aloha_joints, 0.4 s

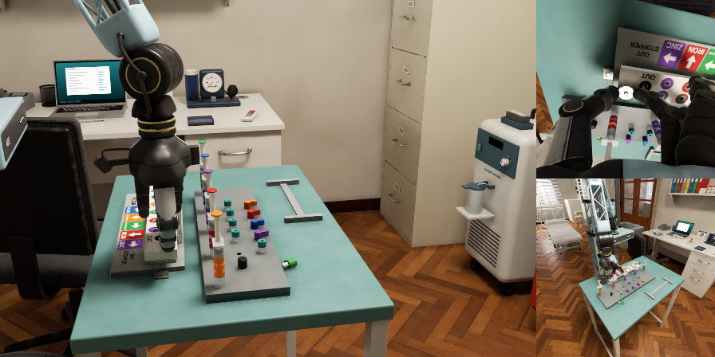R joints 59 31 20 123 -20 29 -114, 455 -359 61, 0 0 -100, 0 100 0, 21, tips 0 -23 175, 30 108 170, 0 22 177, -30 110 168. Torso joints 522. Camera 395 -1228 466, 25 91 -34, 96 -27 -1
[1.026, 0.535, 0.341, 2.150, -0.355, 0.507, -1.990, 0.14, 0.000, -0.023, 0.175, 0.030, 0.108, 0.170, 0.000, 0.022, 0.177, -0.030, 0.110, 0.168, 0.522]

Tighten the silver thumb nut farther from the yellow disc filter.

[0.967, 0.527, 0.271, 2.147, -0.283, 0.498, -1.774, 0.05, 0.000, -0.024, 0.176, 0.030, 0.108, 0.170, 0.000, 0.023, 0.177, -0.030, 0.111, 0.168, 0.522]
